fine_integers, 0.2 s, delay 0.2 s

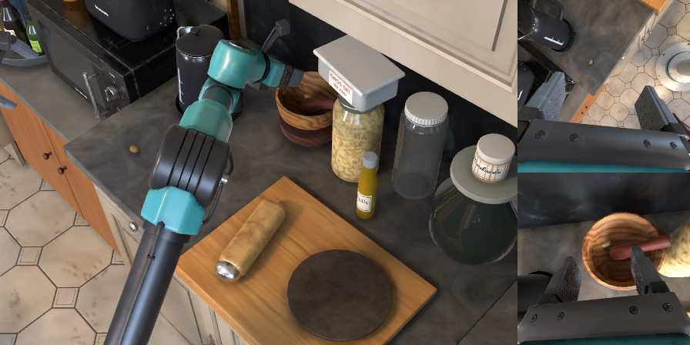R 842 -321 214, 68 -38 -62, -46 -89 5, 67. L 488 92 418, 32 -48 -82, -91 8 -40, 94. Camera -277 -654 1210, 62 23 -75, 28 -96 -6
84153,-32116,21406,25640,-5875,12139,6683,48828,9243,41827,18792,-22599,9192,9400

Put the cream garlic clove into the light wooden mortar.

78167,-29188,23710,25088,-6678,13049,9333,48817,9245,41833,18799,-22604,9200,9400
